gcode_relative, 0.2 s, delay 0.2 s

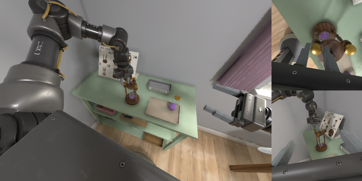R 426 -134 1184, 25 97 -7, 97 -24 8, 110. L 502 302 1008, 0 0 -100, 82 -58 0, 32. Camera 120 34 1451, 59 29 -75, 44 -90 0

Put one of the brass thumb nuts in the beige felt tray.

T2 G91 G1 X0.0 Y-0.3 Z0.1 A0.0 B0.0 C0.0 S0.0
